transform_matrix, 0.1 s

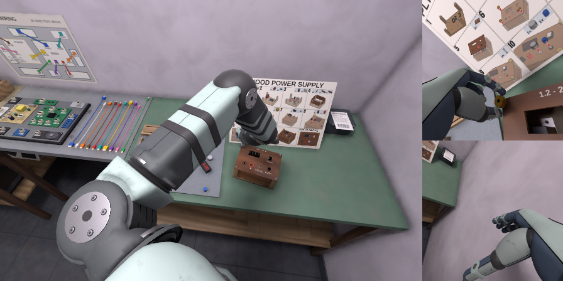R 332 -454 549, 0 0 -100, 100 0 0, 81, tips 13 -10 103, 18 89 104, 3 90 105, -11 90 102. L 573 304 95, 1 3 -100, -60 -80 -3, 3, tips 1 -28 104, 26 -49 106, 6 -38 59, -9 -35 52. Base. Head 43 52. Camera 109 51 764, 45 42 -79, 69 -73 0
right matrix: 0.000 1.000 -0.002 0.332 1.000 0.000 0.002 -0.454 0.002 -0.002 -1.000 0.549; gripper: 0.081; thumb: 0.013 -0.010 0.103; index: 0.018 0.089 0.104; middle: 0.003 0.090 0.105; ring: -0.011 0.090 0.102
left matrix: 0.801 -0.599 0.009 0.573 -0.599 -0.800 0.034 0.304 -0.014 -0.033 -0.999 0.095; gripper: 0.003; thumb: 0.001 -0.028 0.104; index: 0.026 -0.049 0.106; middle: 0.006 -0.038 0.059; ring: -0.009 -0.035 0.052
base: 0.000 0.000 0.000
head: 0.757 0.906

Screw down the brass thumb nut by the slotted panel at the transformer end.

left matrix: 0.801 -0.599 0.009 0.573 -0.599 -0.800 0.035 0.304 -0.013 -0.033 -0.999 0.095; gripper: 0.011; thumb: 0.012 -0.022 0.104; index: 0.016 -0.055 0.106; middle: 0.006 -0.038 0.058; ring: -0.009 -0.035 0.051
